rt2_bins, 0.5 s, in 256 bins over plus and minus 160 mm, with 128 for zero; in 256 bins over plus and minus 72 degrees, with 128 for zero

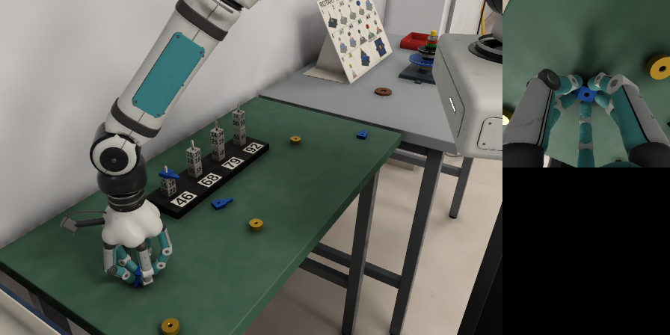R 634 204 16, 0 0 -100, -50 -87 0, 26, tips 0 -22 147, 17 -6 148, 12 17 147, -13 17 147, -22 -7 148. Base. Camera 295 741 599, 20 -83 -53, -97 -22 -2

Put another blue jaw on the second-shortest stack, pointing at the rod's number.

0 128 127 136 128 128 128 243 128 145 120 110 133 115 116 111 116 140 112 116 149 135 115 128 128 128
